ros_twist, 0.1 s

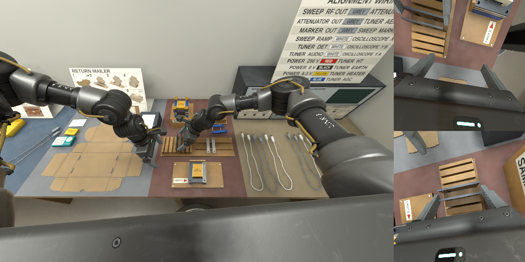R 499 53 73, 4 57 -82, 100 -7 0, 96. L 405 151 123, -2 -21 -98, -100 8 0, 110. Base. Head -4 54. Camera 123 -6 669, 58 -5 -81, -8 -100 0

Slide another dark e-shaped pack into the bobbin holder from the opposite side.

right_twist: {linear: {x: 0.001, y: 0.001, z: 0.012}, angular: {x: 0.00, y: 0.00, z: 0.00}}
right_gripper: {position: 0.084}
left_twist: {linear: {x: 0.000, y: 0.000, z: 0.000}, angular: {x: 0.00, y: 0.00, z: 0.00}}
left_gripper: {position: 0.110}
cmd_vel: {linear: {x: 0.000, y: 0.000}, angular: {z: 0.00}}
head: {pan: 0.00, tilt: 0.00}
